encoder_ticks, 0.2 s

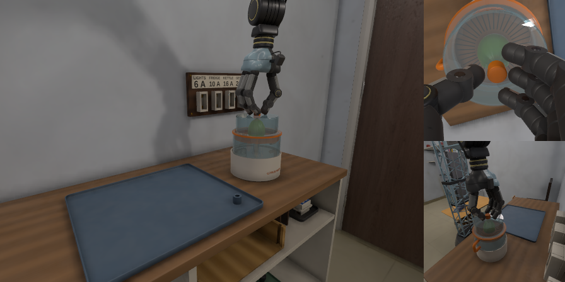R joints 54 71 19 80 -28 35 -89, 631 -493 1021, 2 4 -100, 42 91 5, 27, tips 0 -23 175, 30 17 176, 0 27 179, -30 17 176. Torso joints 892. Camera 192 85 1100, 73 -63 -25, -66 -75 -1
2661,2857,2264,2954,1730,2442,1036,27,0,-23,175,30,17,176,0,27,179,-30,17,176,892

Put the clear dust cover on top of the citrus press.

2661,2857,2264,2953,1730,2442,1036,35,0,-31,176,30,23,178,0,26,179,-30,23,178,892
